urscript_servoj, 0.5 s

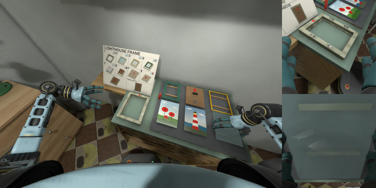R joints -43 53 39 113 -118 90 -74, 287 -503 42, 0 0 -100, -31 -95 0, 112, tips 19 -71 127, 19 72 127, -19 72 127, -19 -72 128. L joints 5 40 6 97 -76 89 -154, 444 236 152, 12 -89 -44, -97 -20 16, 112, tips 19 66 131, 19 -66 131, -19 -66 131, -19 66 131. Torso joints 761. Base. Camera 126 -1 602, 60 -1 -80, -1 -100 0
servoj([-0.7586, 0.9256, 0.6748, 1.9656, -2.0588, 1.5759, -1.2926]) # right
rq_move(0) # right
set_thumb([0.019, -0.071, 0.127]) # right
set_index([0.019, 0.072, 0.127]) # right
set_middle([-0.019, 0.072, 0.127]) # right
set_ring([-0.019, -0.072, 0.128]) # right
servoj([0.0876, 0.7061, 0.0985, 1.6913, -1.3262, 1.5580, -2.6887]) # left
rq_move(0) # left
set_thumb([0.019, 0.066, 0.131]) # left
set_index([0.019, -0.066, 0.131]) # left
set_middle([-0.019, -0.066, 0.131]) # left
set_ring([-0.019, 0.066, 0.131]) # left
set_torso([0.761])
set_base([0.000, 0.000, 0.0000])

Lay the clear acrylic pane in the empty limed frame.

servoj([-0.7432, 0.9457, 0.6651, 2.0207, -2.0467, 1.6150, -1.2252]) # right
set_thumb([0.019, -0.069, 0.129]) # right
set_index([0.019, 0.067, 0.130]) # right
set_middle([-0.019, 0.067, 0.129]) # right
set_ring([-0.019, -0.068, 0.129]) # right
set_base([0.000, 0.000, 0.0004])
